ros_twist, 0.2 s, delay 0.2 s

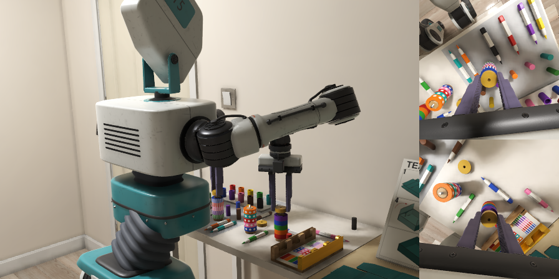R 414 -121 110, 0 0 -100, 50 -87 0, 35. L 399 156 111, 0 0 -100, 38 93 0, 35. Base. Camera -676 -1018 618, 65 73 -20, 74 -67 -4

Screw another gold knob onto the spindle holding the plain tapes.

right_twist: {linear: {x: -0.001, y: 0.000, z: -0.027}, angular: {x: 0.00, y: 0.00, z: 0.00}}
right_gripper: {position: 0.024}
left_twist: {linear: {x: 0.001, y: 0.000, z: -0.027}, angular: {x: 0.00, y: 0.00, z: 0.00}}
left_gripper: {position: 0.024}
cmd_vel: {linear: {x: 0.000, y: 0.000}, angular: {z: 0.00}}
